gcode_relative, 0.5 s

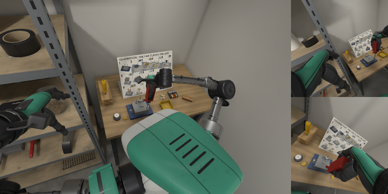R 410 -119 280, 0 3 -100, 97 -25 -1, 36, tips 15 20 124, 22 71 126, 4 71 125, -13 70 122, -27 66 109. L 278 254 457, 14 -37 -92, -96 17 -22, 96, tips 15 12 123, 21 -106 124, 4 -106 125, -13 -107 122, -28 -104 102. Base. Camera -18 158 850, 54 -33 -77, -40 -91 11

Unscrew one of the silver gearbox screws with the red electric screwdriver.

T1 G91 G1 X0.1 Y0.1 Z0.6 A0.0 B0.0 C0.0 S20.9
M100 (base) -23.3 -4.6 -11.1
